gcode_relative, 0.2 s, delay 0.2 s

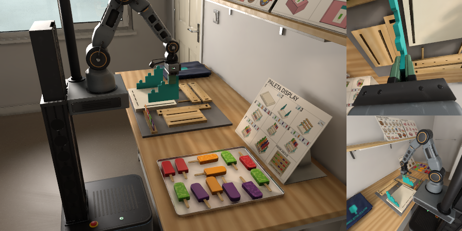R 423 -8 178, 0 0 -100, 1 100 0, 9. Base. Camera 12 -1536 775, 23 86 -45, 96 -27 -1

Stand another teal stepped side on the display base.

G91 G1 X-3.3 Y8.5 Z-13.6 A0.0 B0.0 C0.0 S0.0
